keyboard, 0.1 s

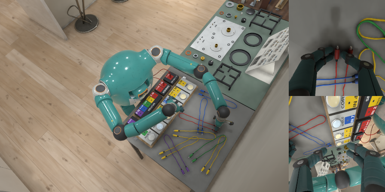R 39 1278 627, 23 80 55, -72 -24 65, 50, tips 0 -34 145, 12 33 147, -12 32 147. L 306 1471 531, 0 100 0, -46 0 -89, 18, tips 0 18 145, 12 -18 147, -12 -17 147. Base. Camera 1475, -12 87 48, 99 13 0

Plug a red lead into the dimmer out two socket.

L> x8 index 0 1 0 middle 0 1 0
